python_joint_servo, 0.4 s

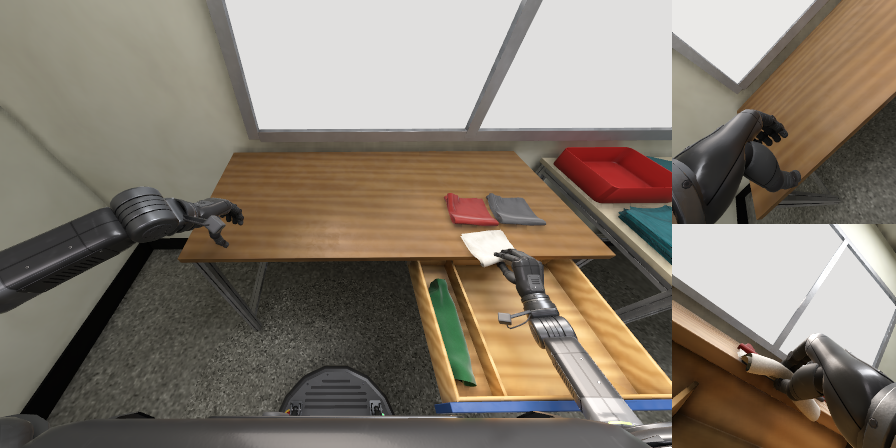R joints -14 40 7 74 12 33 29, 449 -507 855, 86 1 -51, 51 0 86, 1, tips 15 36 125, 21 52 126, 4 52 127, -13 49 123, -27 49 109. L joints 50 71 -56 124 50 -61 44, 439 272 993, 8 -2 -100, -97 21 -8, 56, tips 15 -11 125, 21 -82 125, 4 -83 126, -13 -83 121, -27 -85 109. Torso joints 357. Base. Head 0 49. Camera 71 0 1447, 66 0 -75, 0 -100 0
right.servo_j([-0.249, 0.690, 0.118, 1.299, 0.211, 0.568, 0.511])
right.gripper.move(0.001)
right.move_thumb(0.015, 0.036, 0.125)
right.move_index(0.021, 0.052, 0.126)
right.move_middle(0.004, 0.052, 0.127)
right.move_ring(-0.013, 0.049, 0.123)
right.move_little(-0.027, 0.049, 0.109)
left.servo_j([0.873, 1.238, -0.977, 2.168, 0.868, -1.056, 0.764])
left.gripper.move(0.056)
left.move_thumb(0.015, -0.011, 0.125)
left.move_index(0.021, -0.082, 0.125)
left.move_middle(0.004, -0.083, 0.126)
left.move_ring(-0.013, -0.083, 0.121)
left.move_little(-0.027, -0.085, 0.109)
torso.move(0.357)
base.move(0.000, 0.000, 0.000)
head.move(-0.001, 0.849)

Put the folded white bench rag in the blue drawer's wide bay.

right.servo_j([-0.354, 0.744, 0.174, 1.462, 0.239, 0.399, 0.533])
right.gripper.move(0.000)
right.move_thumb(0.018, 0.063, 0.115)
right.move_index(0.020, 0.039, 0.120)
right.move_middle(0.005, 0.042, 0.122)
right.move_ring(-0.013, 0.047, 0.122)
right.move_little(-0.028, 0.049, 0.109)
base.move(0.000, 0.000, 0.001)
